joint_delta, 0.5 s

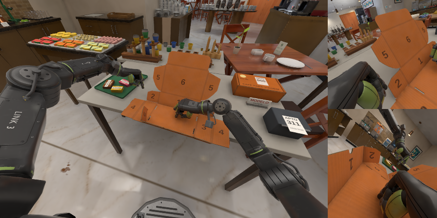R joints 40 25 -37 91 81 -57 -41, 524 -17 813, 15 42 -90, 29 85 44, 0, tips 21 44 80, 17 48 125, 6 43 74, -10 40 66, -23 39 59. L joints 99 29 -126 42 -6 55 130, 656 190 890, -13 -43 -89, -78 61 -17, 0, tips 21 -44 81, 17 -48 125, 6 -44 74, -10 -40 66, -22 -38 60. Torso joints 311. Base. Head 6 45. Camera 102 8 1283, 70 7 -71, 10 -99 0

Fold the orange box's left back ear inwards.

R496498495491495501494500t500500500i500497499m500500500r500500499l500500500 L459440479482445378621500t500500500i500500500m500500500r500499500l501499500 B500500500 E500500
